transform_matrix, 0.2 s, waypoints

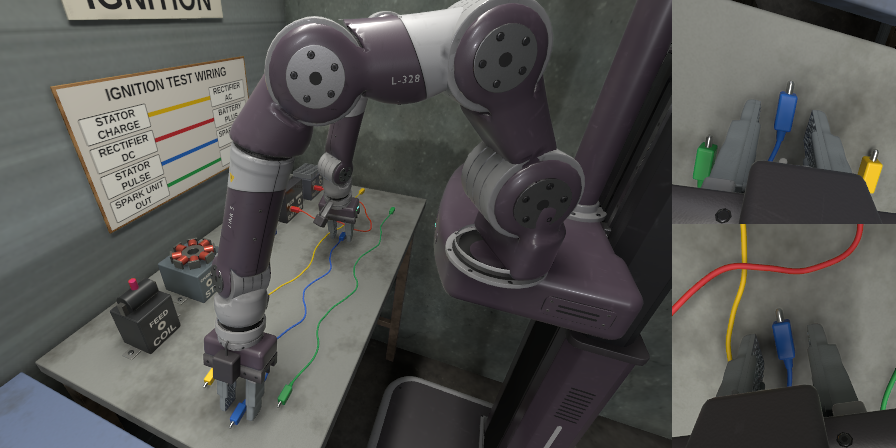R 402 -109 18, 1 -25 -97, -100 -7 0, 36. L 368 394 19, -2 25 -97, 100 7 0, 36. Base. Camera 120 619 535, 32 -79 -53, -92 -39 1
right matrix: 0.068 -0.998 0.014 0.402 -0.965 -0.070 -0.254 -0.109 0.255 0.003 -0.967 0.018; gripper: 0.036
left matrix: -0.070 0.997 -0.022 0.368 0.964 0.073 0.254 0.394 0.255 -0.004 -0.967 0.019; gripper: 0.036
base: 0.000 0.000 0.000

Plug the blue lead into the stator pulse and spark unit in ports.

right matrix: 0.069 -0.998 0.014 0.402 -0.965 -0.070 -0.254 -0.109 0.255 0.004 -0.967 0.019; gripper: 0.000
left matrix: -0.069 0.997 -0.022 0.368 0.964 0.072 0.254 0.394 0.255 -0.004 -0.967 0.019; gripper: 0.000
base: 0.000 0.000 0.001
